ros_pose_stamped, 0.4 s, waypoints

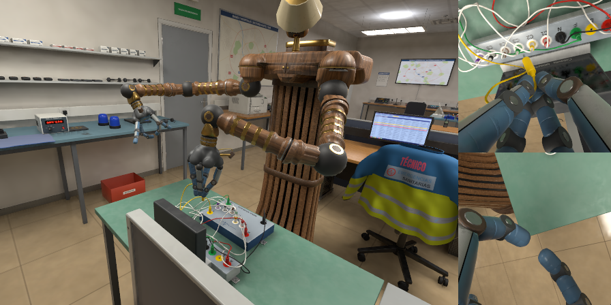R 560 -514 323, -26 47 -84, 26 -80 -53, 22, tips 0 -21 163, 144 0 159, 0 21 163, -144 0 159. L 699 49 249, 14 -4 -99, -49 87 -10, 6, tips 0 14 183, 10 -3 183, -3 -11 184, -2 2 180. Base. Camera 1219 665 661, -70 -65 -30, -69 72 5
right_pose: {position: {x: 0.5601, y: -0.5137, z: 0.3226}, orientation: {x: -0.946, y: -0.165, z: 0.091, w: 0.265}}
right_gripper: {position: 0.0220}
right_thumb: {thumb_x: 0.0000, thumb_y: -0.0210, thumb_z: 0.1627}
right_index: {index_x: 0.1440, index_y: 0.0002, index_z: 0.1594}
right_middle: {middle_x: 0.0001, middle_y: 0.0206, middle_z: 0.1628}
right_ring: {ring_x: -0.1441, ring_y: -0.0001, ring_z: 0.1593}
left_pose: {position: {x: 0.6995, y: 0.0492, z: 0.2486}, orientation: {x: -0.256, y: 0.964, z: -0.036, w: 0.064}}
left_gripper: {position: 0.0056}
left_thumb: {thumb_x: 0.0000, thumb_y: 0.0139, thumb_z: 0.1833}
left_index: {index_x: 0.0097, index_y: -0.0029, index_z: 0.1834}
left_middle: {middle_x: -0.0033, middle_y: -0.0112, middle_z: 0.1842}
left_ring: {ring_x: -0.0018, ring_y: 0.0016, ring_z: 0.1802}
base: {forward: 0.0000, left: 0.0000, turn_left: 0.000}

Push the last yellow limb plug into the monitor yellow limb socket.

right_pose: {position: {x: 0.5577, y: -0.5542, z: 0.2938}, orientation: {x: -0.959, y: -0.241, z: 0.050, w: 0.144}}
right_thumb: {thumb_x: 0.0000, thumb_y: -0.0209, thumb_z: 0.1627}
right_index: {index_x: 0.1465, index_y: 0.0002, index_z: 0.1570}
right_middle: {middle_x: 0.0001, middle_y: 0.0207, middle_z: 0.1629}
right_ring: {ring_x: -0.1466, ring_y: -0.0001, ring_z: 0.1569}
left_pose: {position: {x: 0.6926, y: -0.0302, z: 0.2430}, orientation: {x: -0.184, y: 0.981, z: -0.032, w: 0.052}}
left_gripper: {position: 0.0000}
left_thumb: {thumb_x: 0.0000, thumb_y: -0.0083, thumb_z: 0.1711}
left_index: {index_x: -0.0208, index_y: 0.0000, index_z: 0.1666}
left_middle: {middle_x: -0.0003, middle_y: 0.0195, middle_z: 0.1673}
left_ring: {ring_x: 0.0193, ring_y: 0.0005, ring_z: 0.1671}
base: {forward: 0.0000, left: -0.0001, turn_left: 0.000}
